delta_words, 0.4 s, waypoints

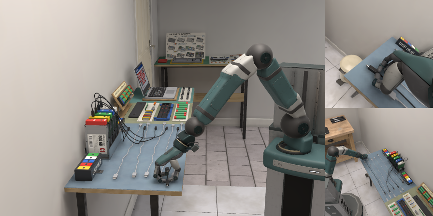R -2 684 1290, 1 98 -19, -100 1 -3, 0, tips 18 35 106, 20 55 108, 7 43 66. Base. Camera 681, -1 29 96, 100 2 0

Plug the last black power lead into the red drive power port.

R left 16 up 54 away 25 tipaway 3 ccw 2 tipleft 3 open 1t502515492i502486491m500500496 B500500500
